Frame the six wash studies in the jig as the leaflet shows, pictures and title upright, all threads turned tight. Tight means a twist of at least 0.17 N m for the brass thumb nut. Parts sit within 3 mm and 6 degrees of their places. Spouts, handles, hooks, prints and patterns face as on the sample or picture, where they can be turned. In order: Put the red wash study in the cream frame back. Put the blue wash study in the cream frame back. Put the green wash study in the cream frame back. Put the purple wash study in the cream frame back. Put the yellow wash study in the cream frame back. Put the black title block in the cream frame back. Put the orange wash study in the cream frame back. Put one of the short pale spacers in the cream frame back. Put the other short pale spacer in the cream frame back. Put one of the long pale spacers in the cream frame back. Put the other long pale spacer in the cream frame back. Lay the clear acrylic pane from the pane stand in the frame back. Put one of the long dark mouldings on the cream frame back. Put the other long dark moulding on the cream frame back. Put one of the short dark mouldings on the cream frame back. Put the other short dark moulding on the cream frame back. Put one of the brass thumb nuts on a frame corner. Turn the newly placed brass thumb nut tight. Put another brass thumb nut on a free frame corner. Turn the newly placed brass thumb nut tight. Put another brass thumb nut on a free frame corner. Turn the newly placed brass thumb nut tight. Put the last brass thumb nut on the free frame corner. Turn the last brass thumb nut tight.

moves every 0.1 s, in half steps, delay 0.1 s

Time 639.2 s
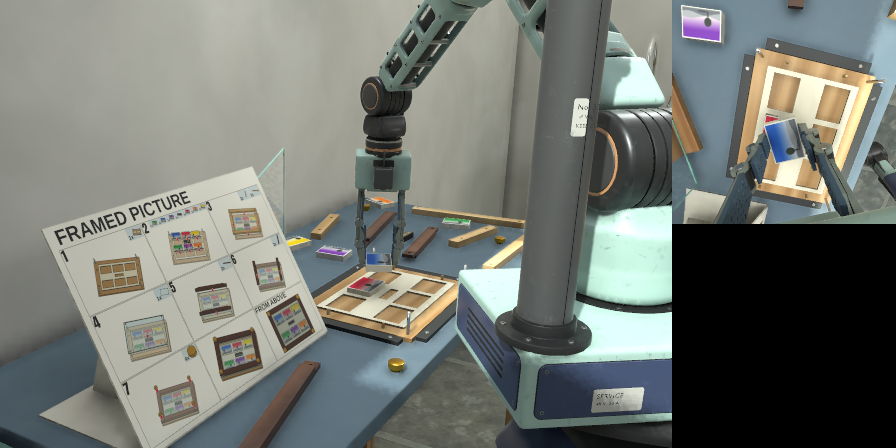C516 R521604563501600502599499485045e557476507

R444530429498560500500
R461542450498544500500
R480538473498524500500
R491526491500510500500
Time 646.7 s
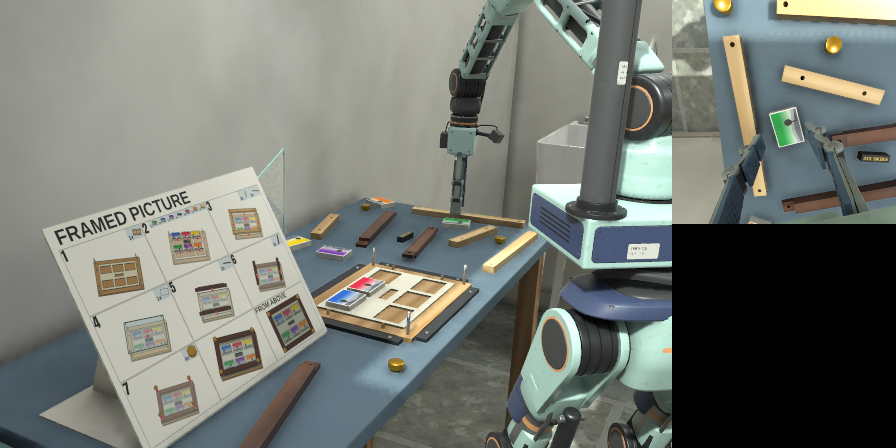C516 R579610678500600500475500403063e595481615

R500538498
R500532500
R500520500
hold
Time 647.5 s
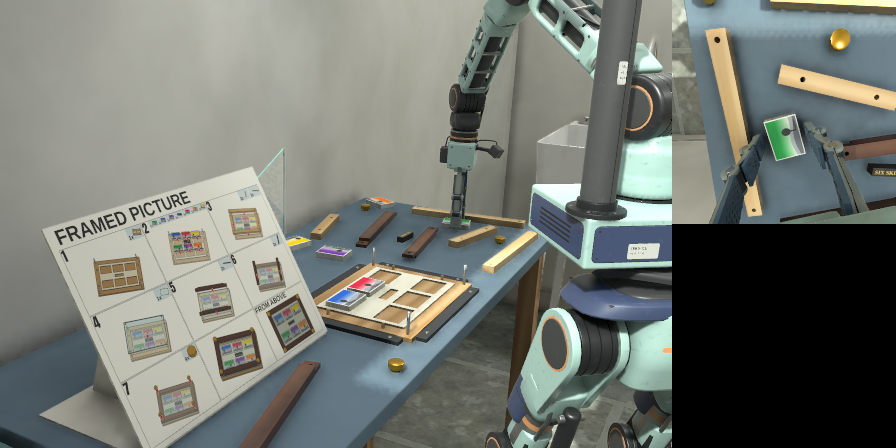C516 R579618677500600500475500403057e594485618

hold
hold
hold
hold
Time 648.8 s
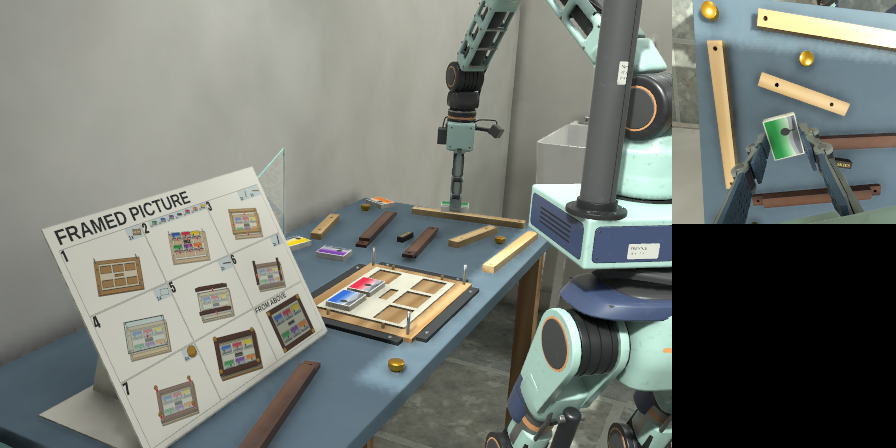C516 R573604661500600501491501400045e595469602

R460500377498468498500
R460500377498468500500
R460500377498468500500
R461500381498468500500
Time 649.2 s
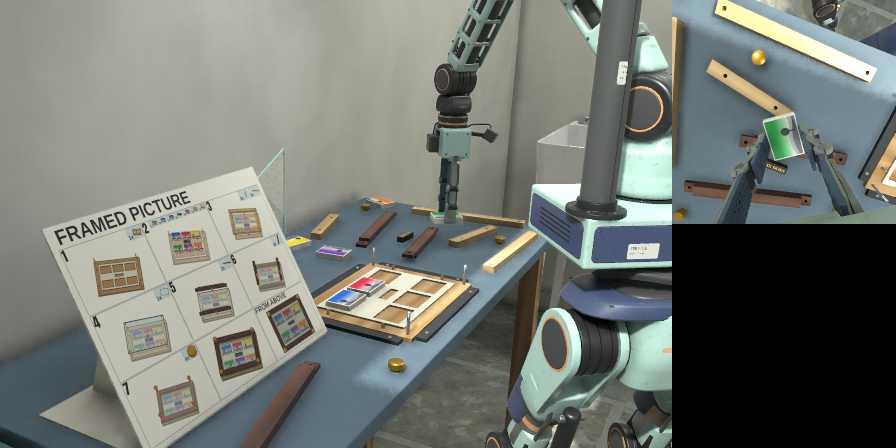C516 R564604634501600501515500401045e592463589

R459500379498468500500
R459500379500468500500
R461500379500468500500
R460500377498466500500
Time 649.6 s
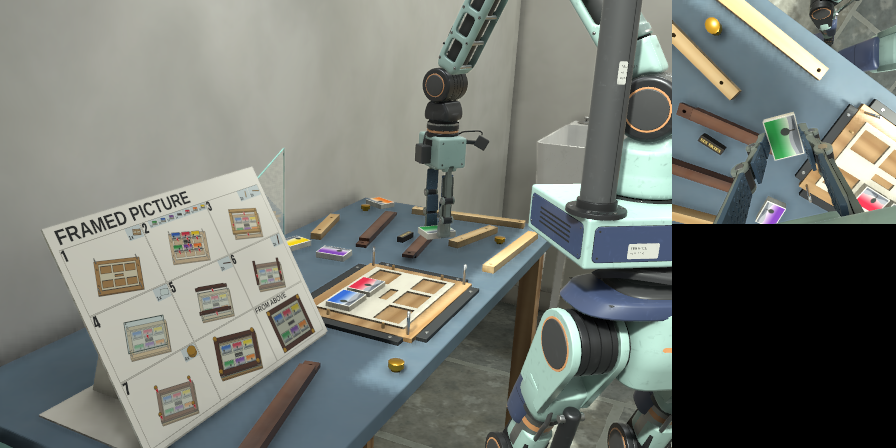C516 R555604608501600501539501408045e590459576

R459500381498468500500
R461500381498470500500e488498456
R459498379498468500500
R461498381498468500500
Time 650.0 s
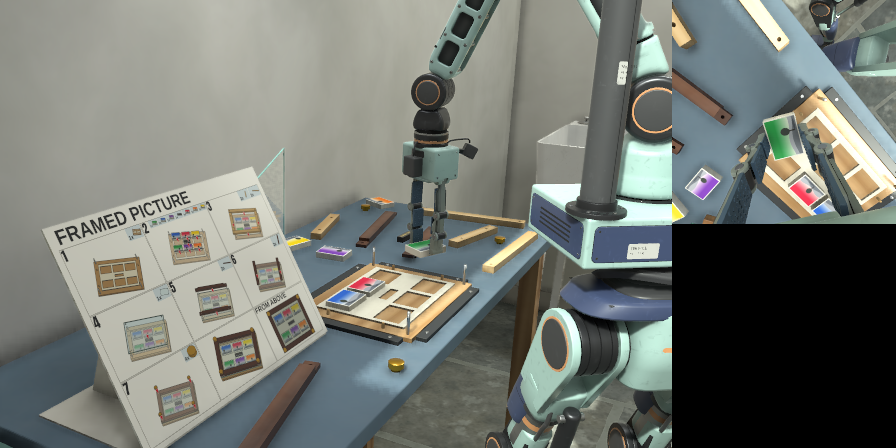C516 R546604581501600501560500420045e587458565

R459500379498468500500
R459502379498468500500
R460506385498468500500
R465514394498470500500
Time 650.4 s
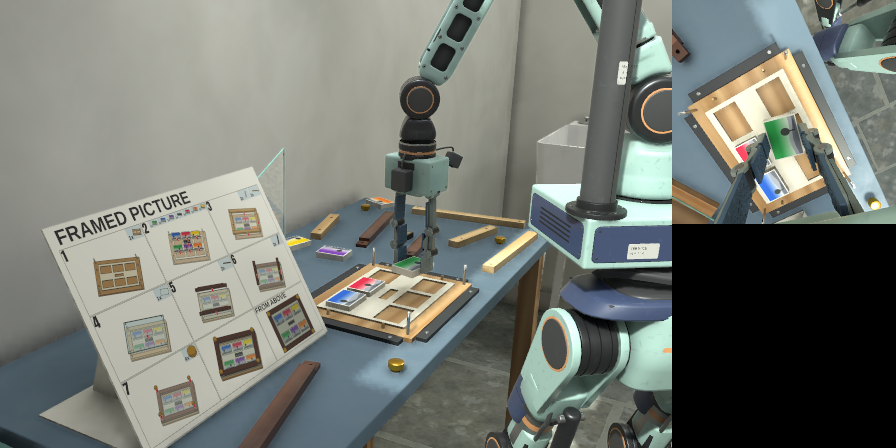C516 R537604555502600501578499437045e582461553

R474530417498476502500
R483542441500482502500
R491536468
R496524487498496500500
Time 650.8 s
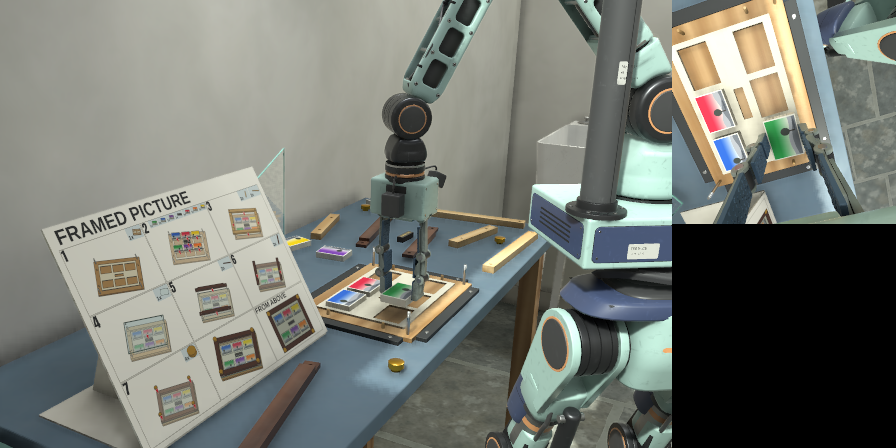C516 R531611538501600502587500451045e575467546

R498512498
hold
hold
hold
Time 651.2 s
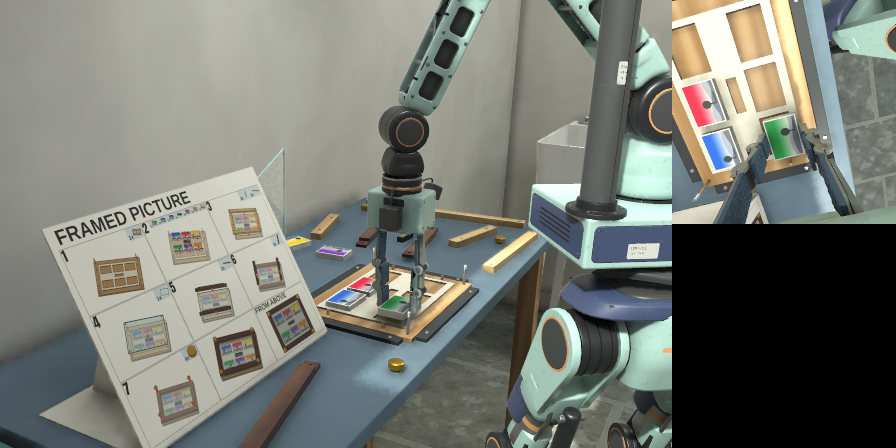C516 R531613538502600501588499452045e573468546

R499502504500500502500
R495502505
R493502507500500502500
R493502505500500502500
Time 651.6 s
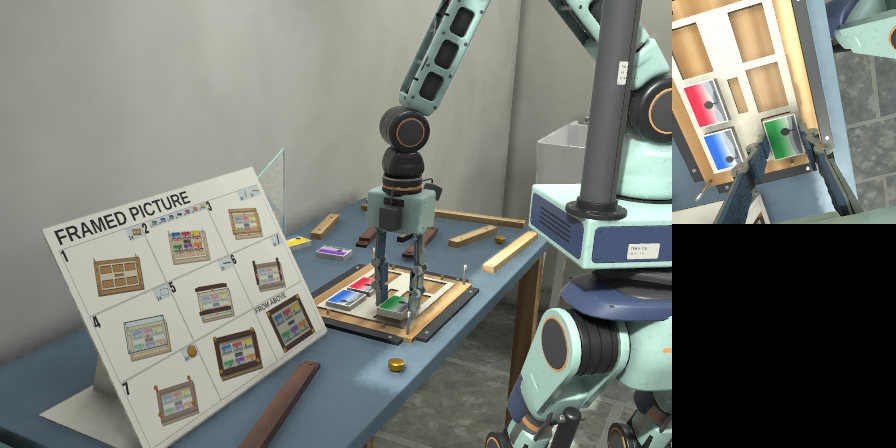C516 R530613539500600500588500452045e573468547

R495504503
R498508502
R498510500
R500510500
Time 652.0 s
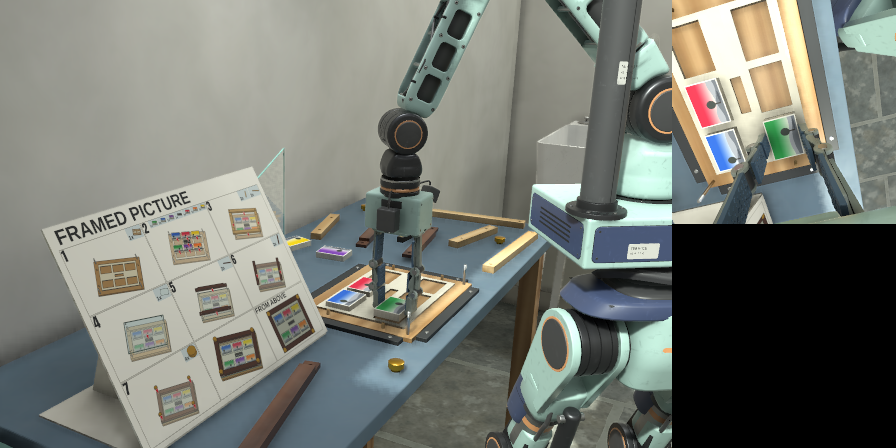C516 R529615539500600500588500452045e572469547

R500508500
hold
R500500500
hold
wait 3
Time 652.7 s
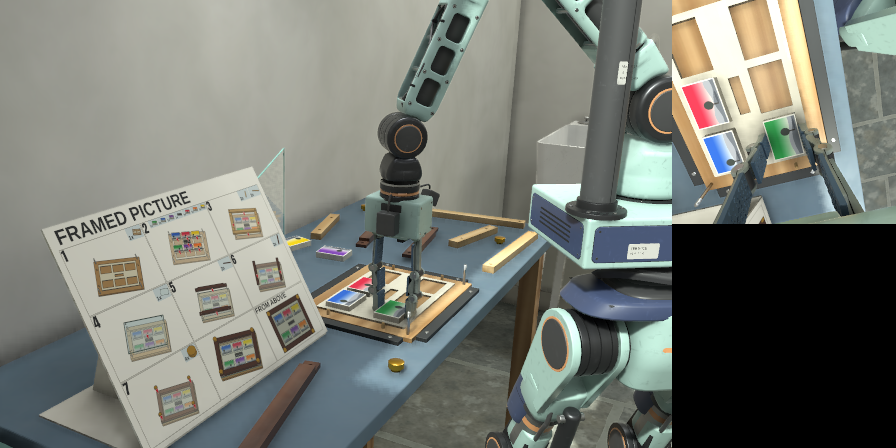C516 R529616539500600500588500452045e571469547

hold
R500500500500500500510
R500500500500500500508
hold
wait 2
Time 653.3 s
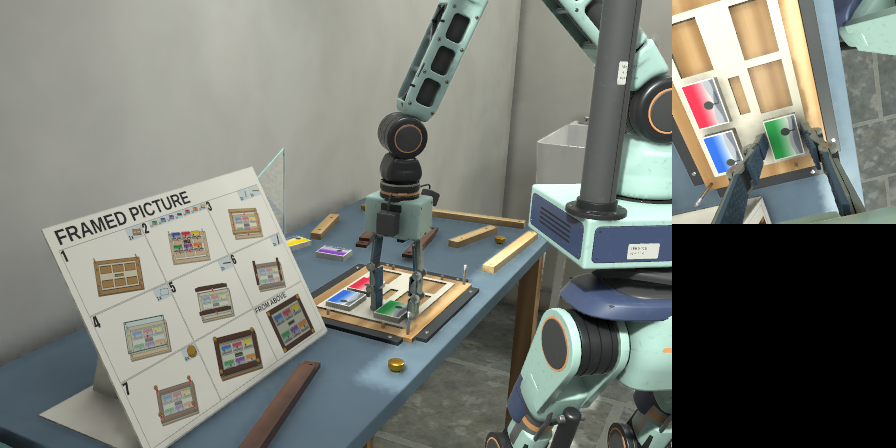C516 R529616539500600500588500452054e571469547

hold
R500484500
R497466506500496500500
R493444523500484500500
R485434546500470500509
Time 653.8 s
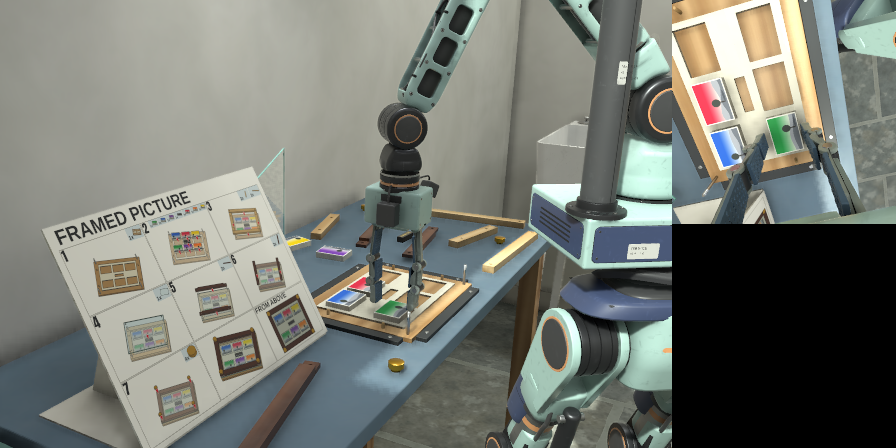C516 R528609541500600501590501457054e576465549

R475448575500454500500
R467470600500438500500
R460488617498430500500
R459498623498430500500
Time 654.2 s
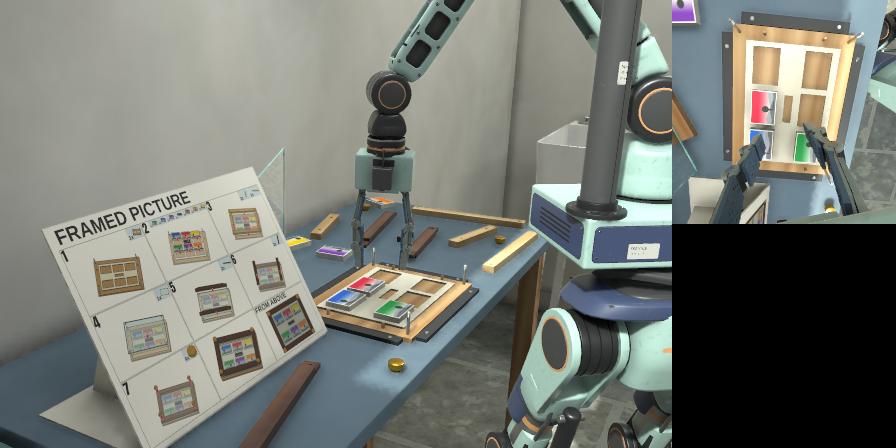C516 R522601561500600500600500498063e579464564

R459500627500428502500
R457500627502426502500
R457500625502428502500
R459502625500428502500
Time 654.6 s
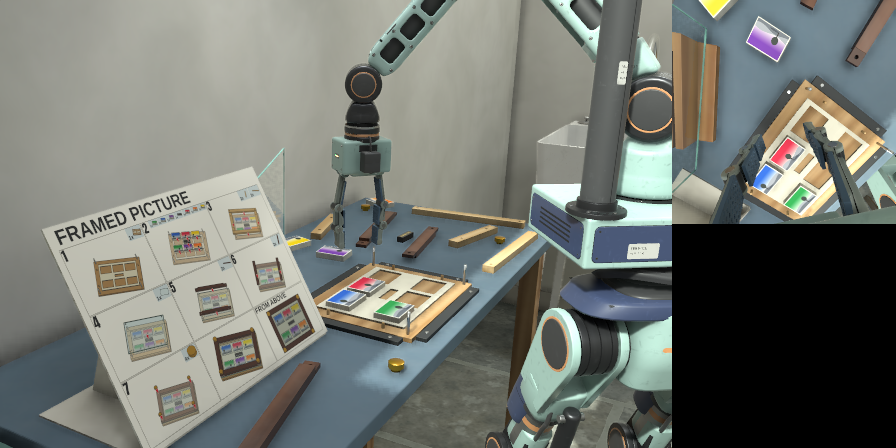C516 R513601589500600500586500550063e577471583

R461504624500428502500
R462508618502430502500
R468522594502442502500
R478536569502456502500
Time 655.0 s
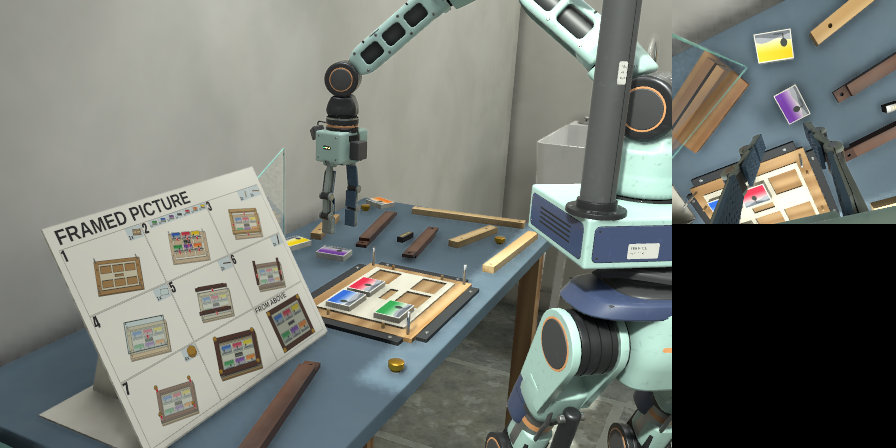C516 R506603614501600500551500586063e576483600

R486536538502472502500
R493526517502488502500
R498512502
hold
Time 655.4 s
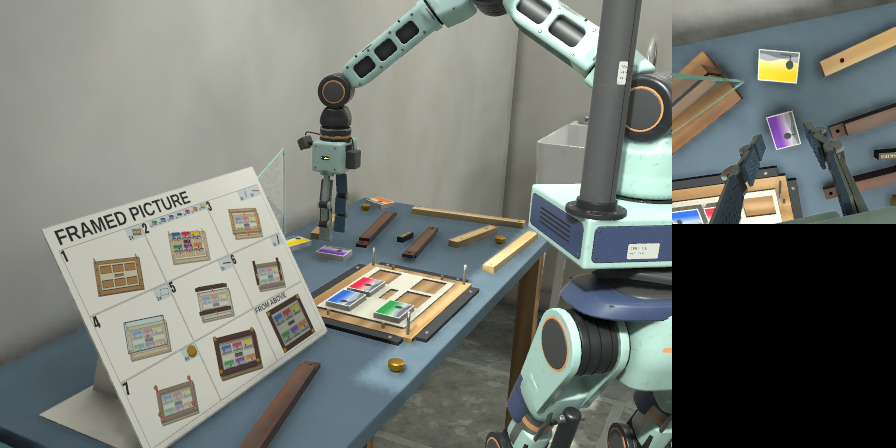C516 R504609620500600500540500592063e574488604

R500500498500500500500
R500500500
hold
R500502500
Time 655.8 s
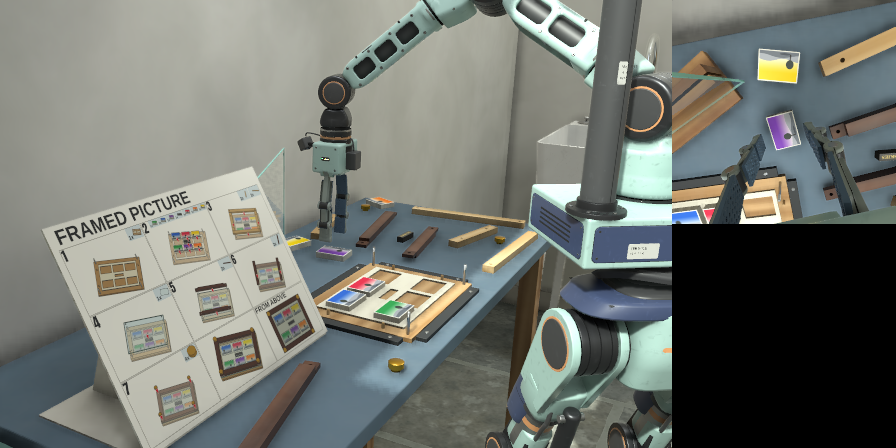C516 R504609620500600500540500592063e574488604

R503508496
R505516495
R503530496
R502540498
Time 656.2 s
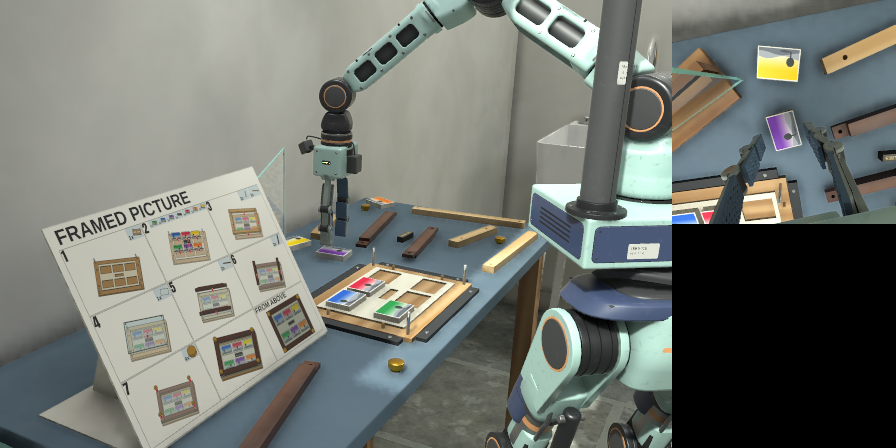C516 R505613619500600500540500592063e573490604

R500536500
R500522500
R500510500
hold
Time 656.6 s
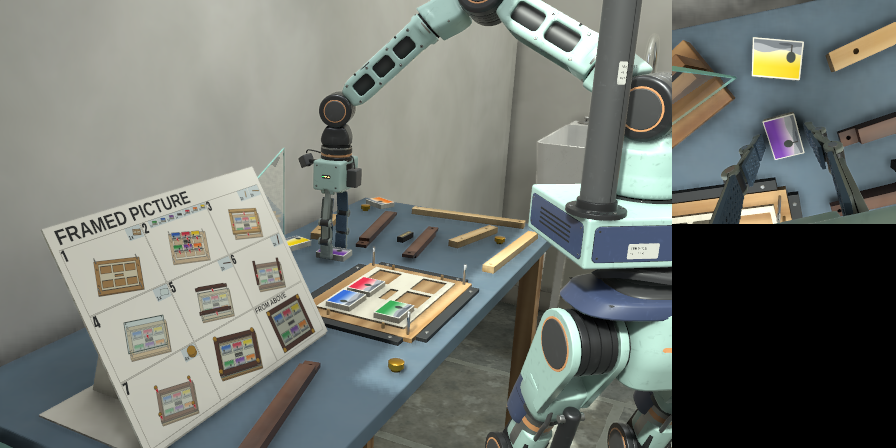C516 R505618619500600500540500592063e571493605

hold
R500500500500500500472
hold
hold
hold
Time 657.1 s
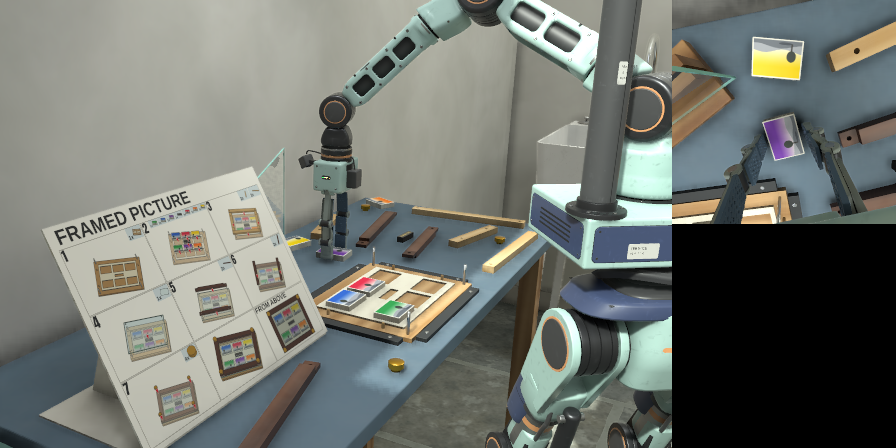C516 R505618619500600500540500592047e571493605

hold
hold
hold
hold
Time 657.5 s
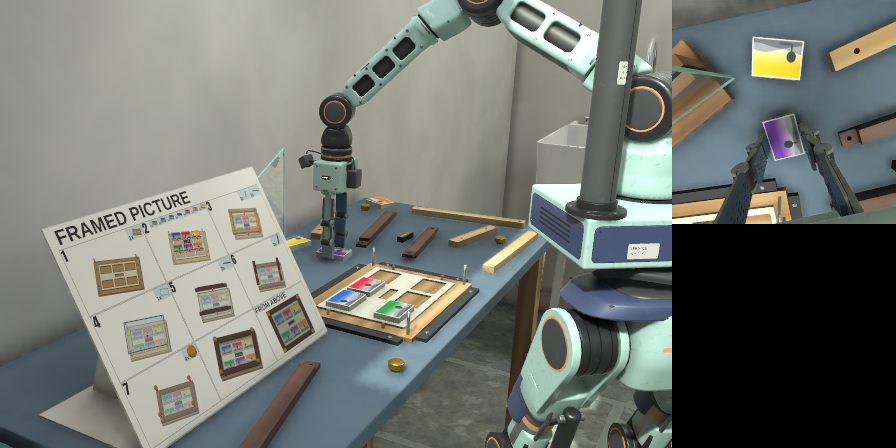C516 R505618619500600500540500592046e571493605

R500486500
R502468498500502500500
R508442487500512500500
R517426470500524500500e528440476
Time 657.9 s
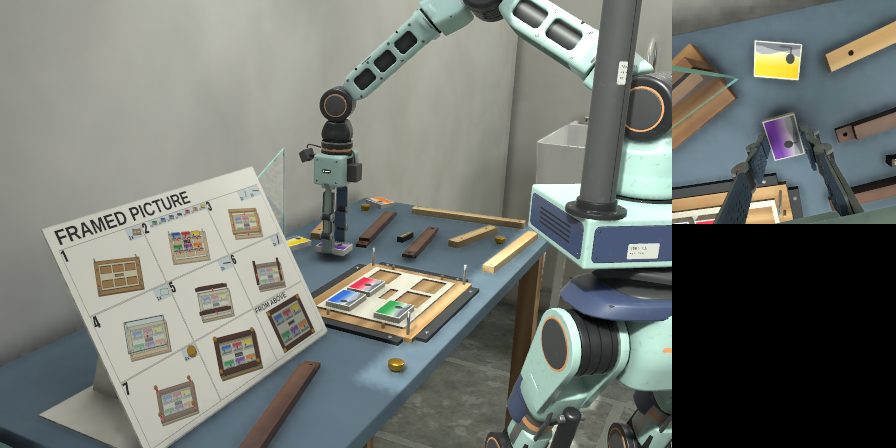C516 R505612618500600500543500590045e574488603

R529426444500542498500e530430460
R542446423498558498500e527428443
R551468404498570498500e521432428
R556488395498576498500e517442424
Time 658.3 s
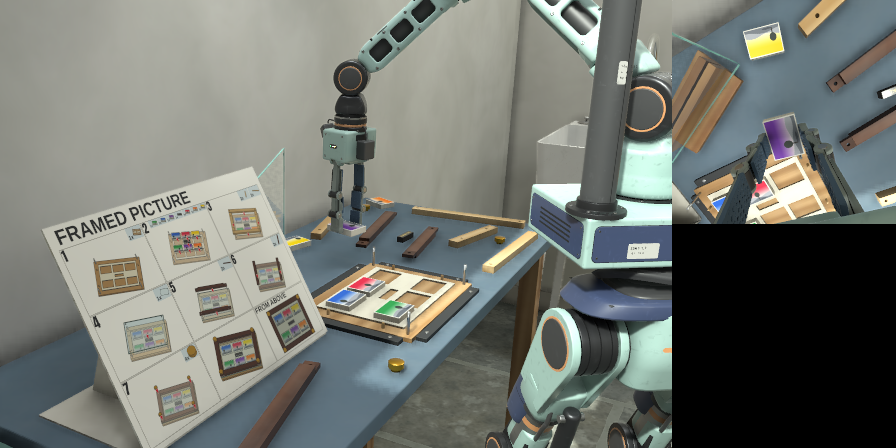C516 R513599602499600500575501566045e580472591

R561498392500580498500e514450421
R560500394500578498500
R561502392498578498500
R559506391498580498500
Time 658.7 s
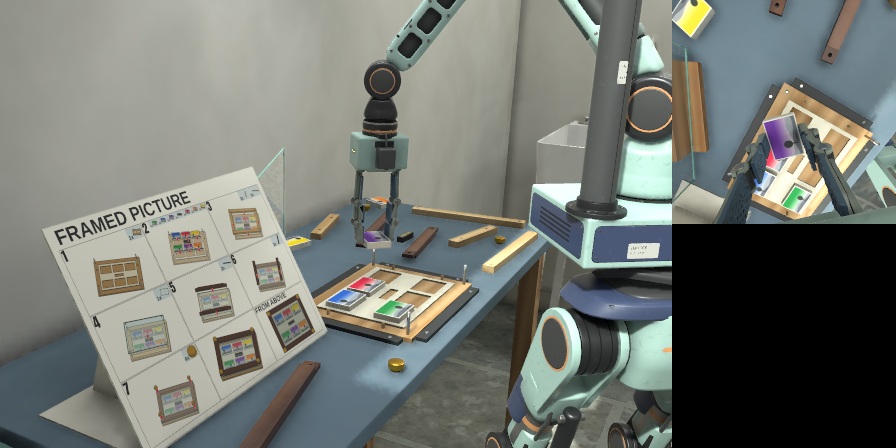C516 R526599578499600501599501511045e583462573

R555518401500576498500
R552534407500572498500
R539548427500558498500
R527556451498542498500
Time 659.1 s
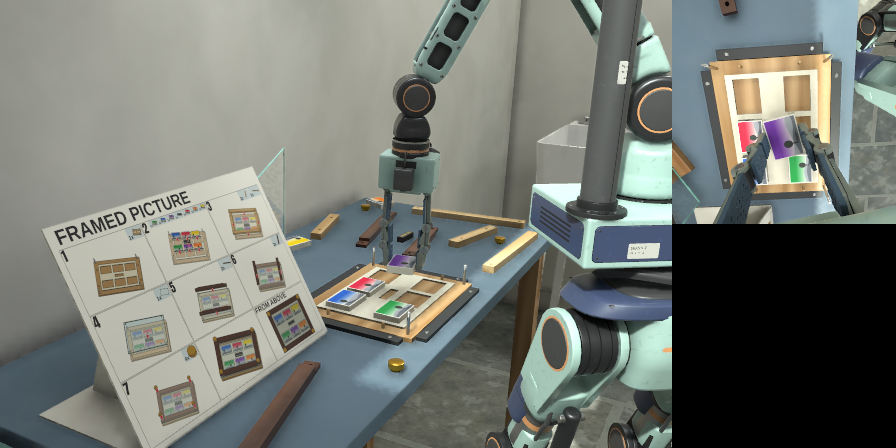C516 R537606559499600502592501461045e582461558

R514546474498524500500
R505528491
R502512498500502500500
R500502500
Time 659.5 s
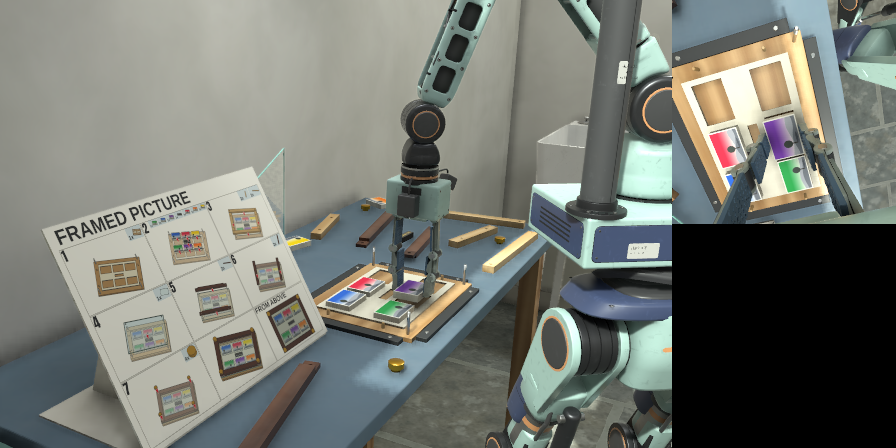C516 R539613555500600501587501451045e577464555

hold
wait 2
R498502500
R498506500
R500510500
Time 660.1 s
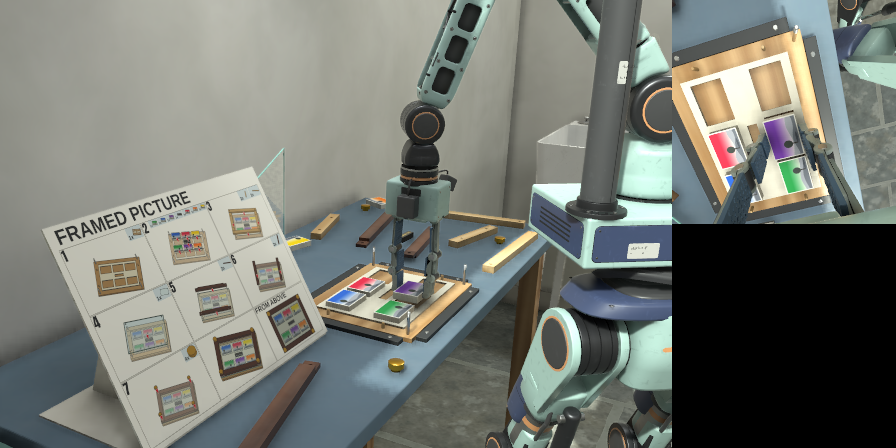C516 R538614555500600501587501451045e576465555

R500510500
R500510500
R500510500
hold
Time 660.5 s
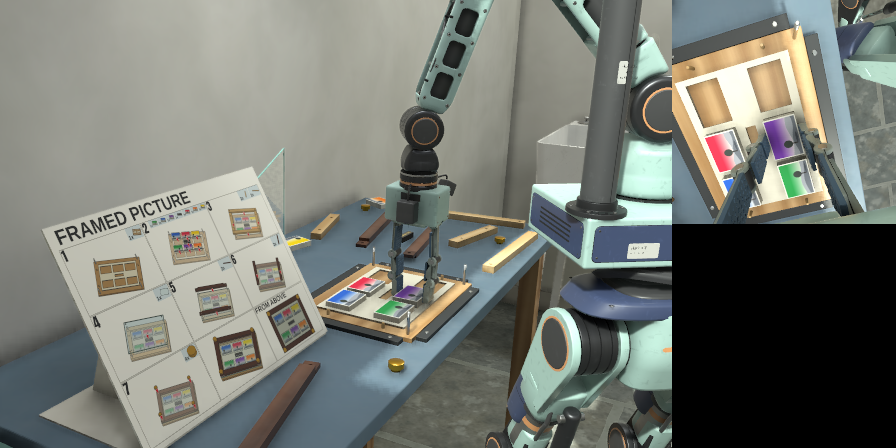C516 R538616555500600501587501451046e575466555

hold
R500500500
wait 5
R500500500500500500510
R500500500500500500508
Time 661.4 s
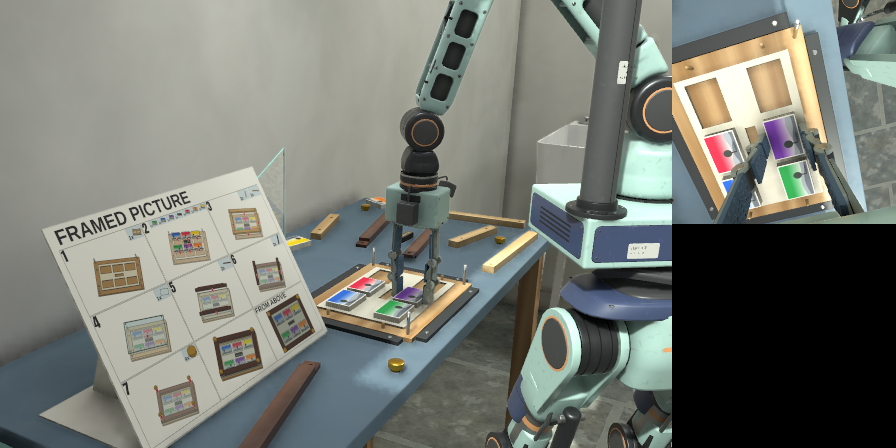C516 R538616555500600501587501451047e575466555

hold
hold
hold
hold
R500486502500498500500
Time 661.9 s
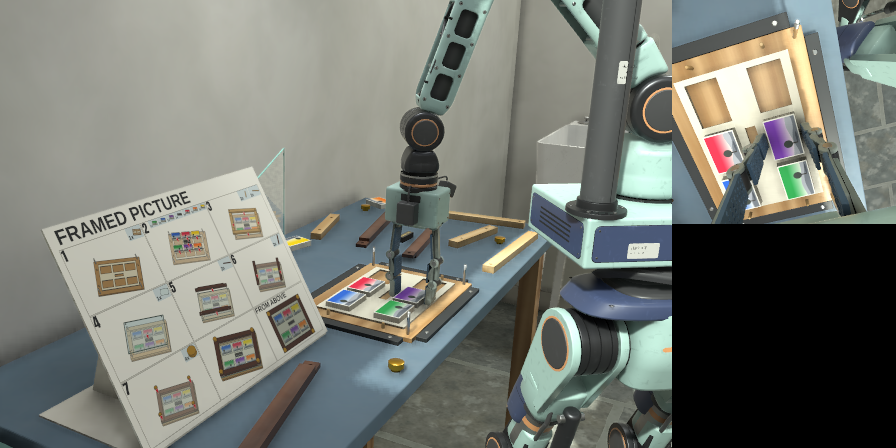C516 R538616555500600501587501451054e575466555

R497466506500494500500
R487444516498482502500
R477432533497464504509
R461446557495440505500
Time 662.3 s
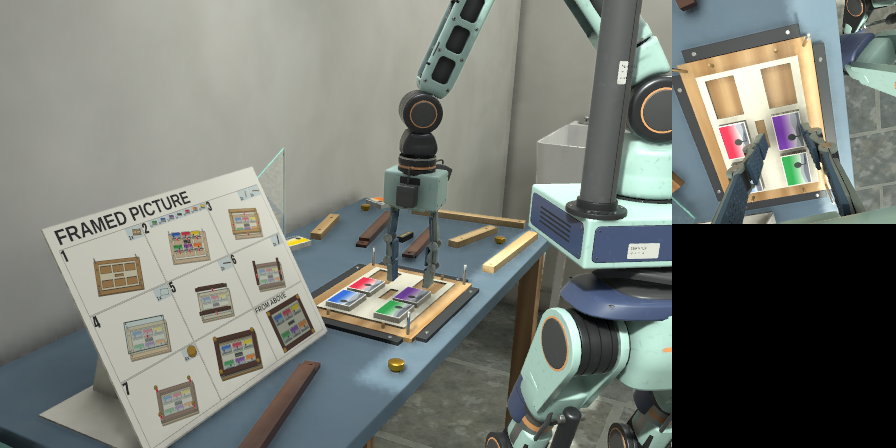C516 R536605559498600500593502464056e583460560

R448466575495420507500
R438488590497410510500
R436496594496406512500
R435500596498404514500
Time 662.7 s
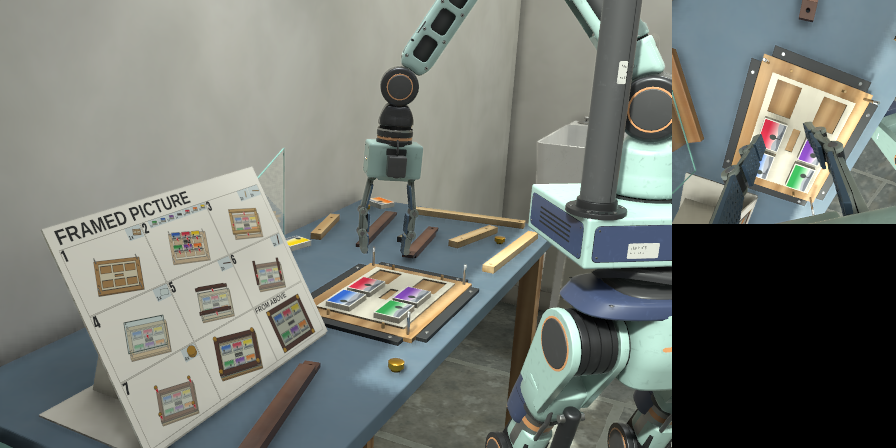C516 R524601577494600495596507528063e584463579

R433500599499404518500
R433498597501406518500
R435498596503408519500
R435498598505406521500
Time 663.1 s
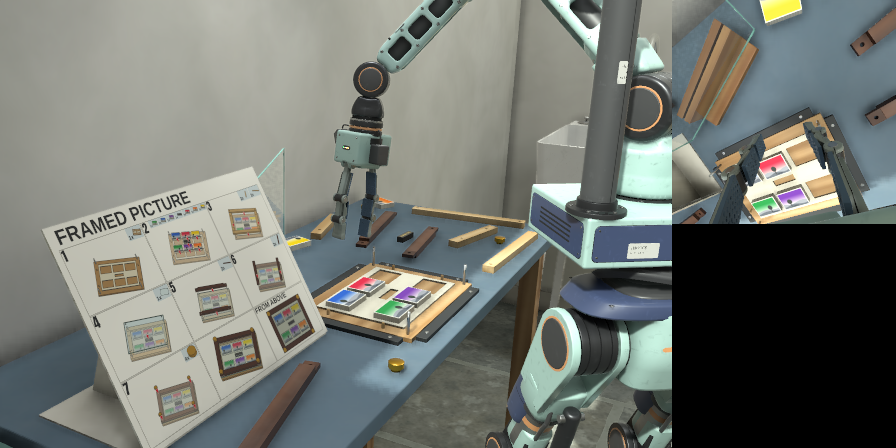C516 R510601598489599489553515583063e585475601

R435500599507406523500
R435498598506406525500
R435500596508406526500
R438504594510410528500
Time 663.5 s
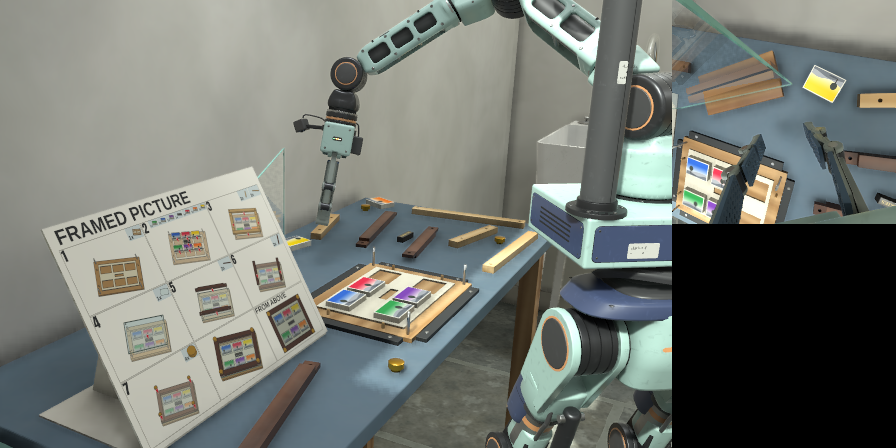C516 R496601620484597482483515597063e585494618

R438508592512412528500
R450524576513428524500
R464536551509446520500
R477536529506466513500
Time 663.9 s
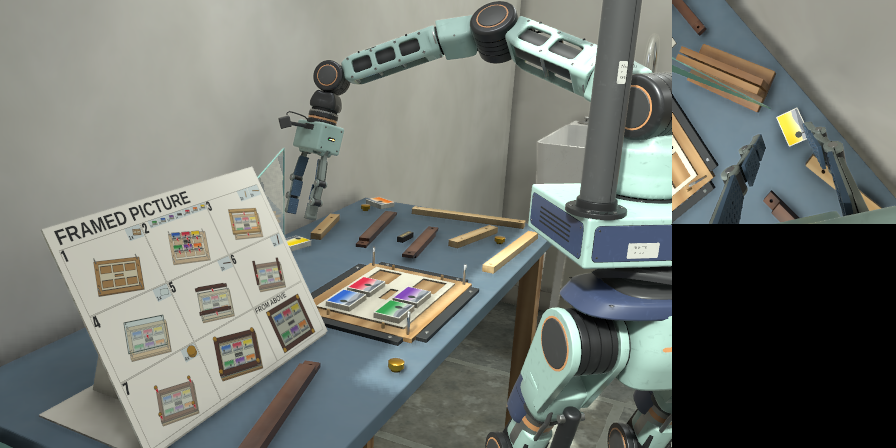C516 R486605636479595478433503574063e581514624

R488526512505486507500
R496512501
hold
hold
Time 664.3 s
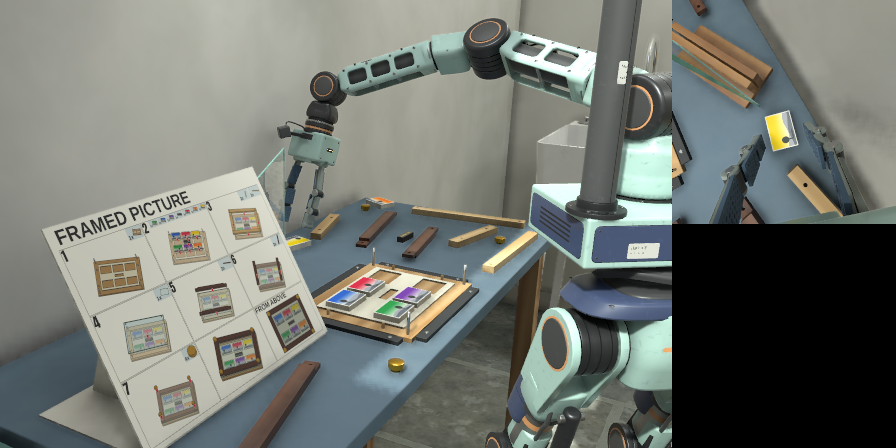C516 R484609637478595478428500569063e579518624

R500500500500500500500
hold
hold
R501508492
R502518488
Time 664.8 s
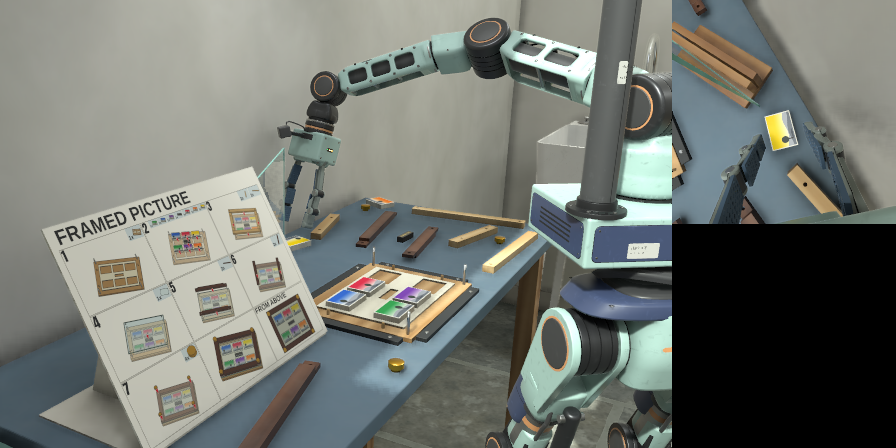C516 R485609637478595478428500569063e580518625

R503532492502498498500
R500542498
R498538498500500500500
R500524500
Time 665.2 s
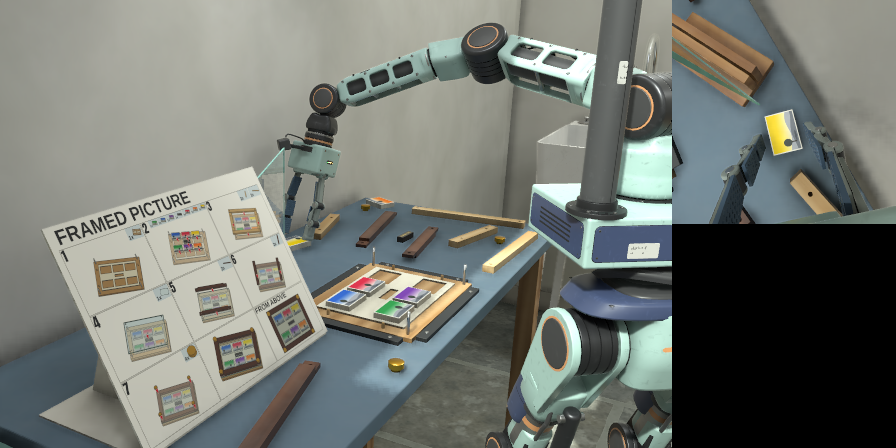C516 R485617635479595478427500569063e578521624

R502510500
hold
hold
R500500502500500500472
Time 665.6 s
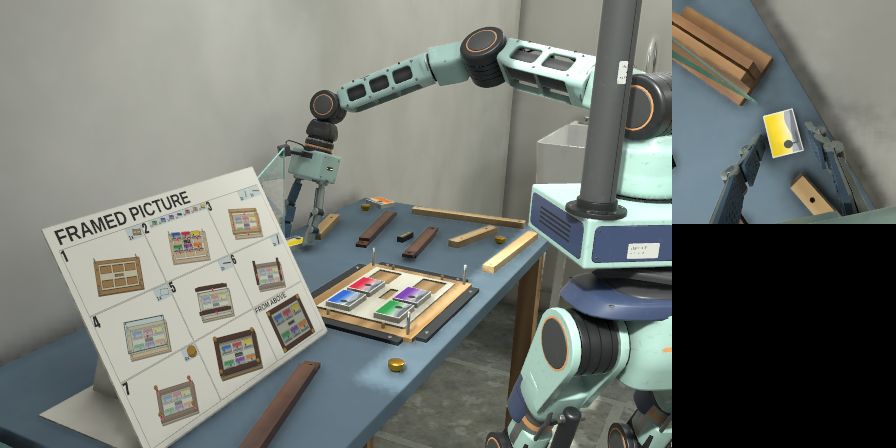C516 R485619635479595479427499569063e578522624

hold
hold
R500500498
hold
